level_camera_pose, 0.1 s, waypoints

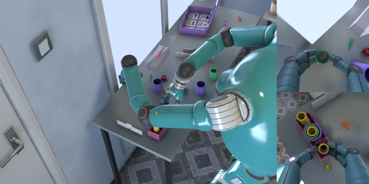R 20 1333 1063, -37 91 -18, -45 -1 89, 22, tips 0 -19 145, 12 19 146, -12 19 146. L -157 1326 1262, -7 91 41, 98 0 18, 29, tips 0 24 145, 12 -22 146, -12 -22 147. Base. Camera 1396, -7 75 66, 100 9 0
R505833516463591482455499589022t500500500i500500500m500500500 L461832566493591541598500518029t500500500i500500500m500500500 B500500500

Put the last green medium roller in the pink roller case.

R505830516463591482455499589029t500495500i500504500m500504500 L463822563493591542598499517014t500490497i500507498m500507498
